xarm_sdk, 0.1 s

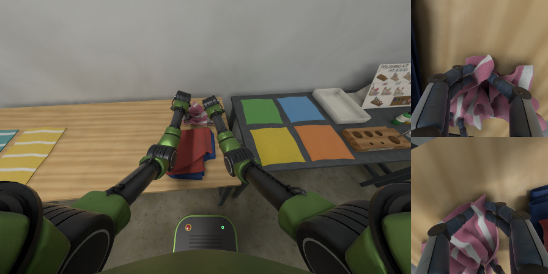R 750 -36 819, 2 0 -100, -99 13 -2, 19, tips 0 -18 145, 12 17 147, -12 17 147. L 766 136 829, -1 -1 -100, 97 23 -2, 20, tips 0 19 146, 12 -18 147, -12 -19 147. Base. Head 0 54. Camera 108 0 1534, 58 0 -82, 0 -100 0
right.set_servo_cartesian([749.5, -36.0, 819.5, -178.7, 0.2, -97.7])
right.set_gripper_position(126)
right.move_thumb(0.0, -18.5, 145.4)
right.move_index(11.5, 17.2, 146.7)
right.move_middle(-11.5, 17.3, 146.5)
left.set_servo_cartesian([766.1, 136.0, 829.1, -179.1, 0.1, 103.6])
left.set_gripper_position(135)
left.move_thumb(0.0, 19.0, 145.5)
left.move_index(11.5, -17.6, 146.5)
left.move_middle(-11.5, -18.6, 147.5)
base.move(0.0, 0.0, 0.0)
head.move(0.1, 54.4)

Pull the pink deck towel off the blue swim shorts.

right.set_servo_cartesian([749.0, -36.2, 816.6, -178.8, 0.1, -97.7])
right.set_gripper_position(141)
right.move_thumb(0.0, -18.7, 146.1)
right.move_index(11.5, 19.9, 147.7)
right.move_middle(-11.5, 19.8, 147.4)
left.set_servo_cartesian([766.5, 136.0, 830.8, -179.3, 0.1, 103.6])
left.set_gripper_position(143)
left.move_thumb(0.0, 18.9, 145.9)
left.move_index(11.5, -17.5, 146.8)
left.move_middle(-11.5, -20.1, 147.3)
base.move(0.1, 0.1, 0.0)
head.move(-0.1, 54.4)
